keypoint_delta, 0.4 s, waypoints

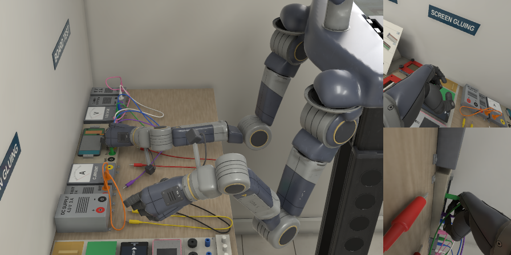R -254 961 1396, -29 45 84, -96 -12 -26, 0, tips 14 38 106, 18 57 110, 7 45 63, -10 43 56, -22 42 51. L -112 756 870, -52 59 62, 76 0 65, 14, tips 17 -27 106, 17 -68 108, 6 -44 74, -10 -40 66, -21 -39 60. Base. Camera 999, 0 55 84, 100 -1 0

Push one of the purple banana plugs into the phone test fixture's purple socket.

R497505500504496503504497503t507523484i506475480m500500500r500500500l500500500 L498500500503500503496501497t499500500i500500500m500500500r500500500l500500500 B500500500
